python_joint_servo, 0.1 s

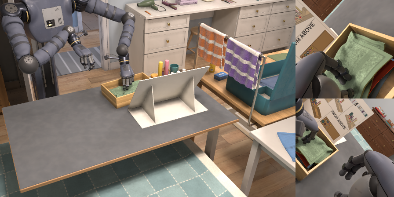R joints 57 16 -82 128 16 -111 82, 403 18 193, 14 -3 -99, 98 12 13, 31, tips 15 24 124, 23 70 125, 6 70 125, -10 40 66, -21 40 59. L joints 54 52 -83 103 38 -39 38, 534 182 52, 5 -1 -100, -87 49 -5, 14, tips 16 -33 125, 23 -62 125, 7 -62 126, -10 -40 66, -21 -39 60. Torso joints 762. Base. Camera 1759 -908 1004, -58 61 -53, 71 70 3
right.servo_j([0.994, 0.273, -1.436, 2.241, 0.274, -1.937, 1.437])
right.gripper.move(0.031)
right.move_thumb(0.015, 0.024, 0.124)
right.move_index(0.023, 0.070, 0.125)
right.move_middle(0.006, 0.070, 0.125)
right.move_ring(-0.010, 0.040, 0.066)
right.move_little(-0.021, 0.040, 0.059)
left.servo_j([0.947, 0.910, -1.455, 1.791, 0.671, -0.689, 0.658])
left.gripper.move(0.014)
left.move_thumb(0.016, -0.033, 0.125)
left.move_index(0.023, -0.062, 0.125)
left.move_middle(0.007, -0.062, 0.126)
left.move_ring(-0.010, -0.040, 0.066)
left.move_little(-0.021, -0.039, 0.060)
torso.move(0.762)
base.move(0.000, 0.000, 0.000)

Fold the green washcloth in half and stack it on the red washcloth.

right.servo_j([0.994, 0.272, -1.436, 2.240, 0.275, -1.937, 1.437])
right.gripper.move(0.030)
right.move_little(-0.021, 0.040, 0.060)
left.servo_j([0.945, 0.920, -1.457, 1.791, 0.675, -0.682, 0.652])
left.gripper.move(0.015)
left.move_thumb(0.016, -0.033, 0.124)
left.move_ring(-0.010, -0.041, 0.066)
left.move_little(-0.021, -0.039, 0.059)
